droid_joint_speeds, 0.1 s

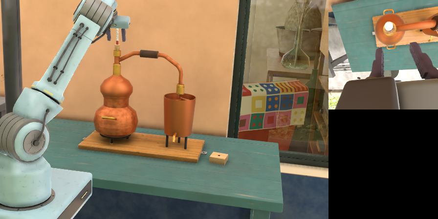R joints -60 38 55 60 -59 82 -11, 97 647 443, -3 45 -89, 100 7 0, 46. Torso joints 496. Camera 640 -1081 669, -18 95 -27, 98 20 5

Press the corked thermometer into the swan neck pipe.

[0.46, -0.46, 0.31, 0.74, 0.29, -0.27, 0.30, 0.00, 0.002]
